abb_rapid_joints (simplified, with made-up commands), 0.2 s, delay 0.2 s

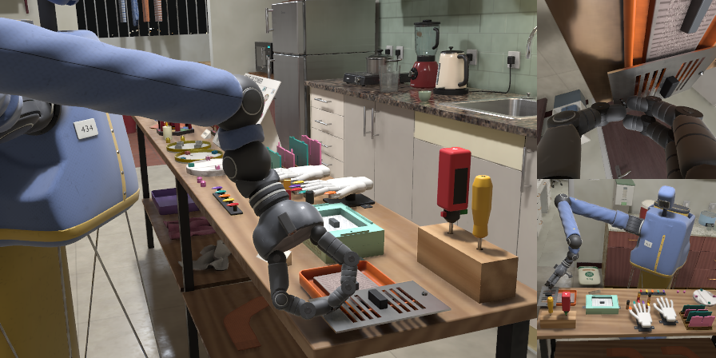R joints 120 57 -126 117 -70 -32 123, 811 -471 891, 58 -31 -75, 78 47 41, 0, tips 0 -12 158, 15 9 160, -15 6 159. Torso joints 552. Base. Camera 950 -1260 1300, -27 93 -25, 96 27 -4
MoveAbsJ [119.6,57.0,-126.3,117.4,-69.7,-32.5,122.6], v10, fine, tool0;
g_MoveTo 0.0;
Set_thumb [0.0,-11.8,158.3];
Set_index [15.2,9.2,160.2];
Set_middle [-15.2,5.5,158.7];
Set_torso [551.9];
Set_base [0.0,0.0,0.0];

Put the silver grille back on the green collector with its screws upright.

MoveAbsJ [117.9,56.5,-128.0,121.6,-69.7,-46.8,127.4], v100, fine, tool0;
Set_thumb [0.0,-9.1,156.6];
Set_index [15.2,5.9,158.6];
Set_middle [-15.2,6.1,159.1];
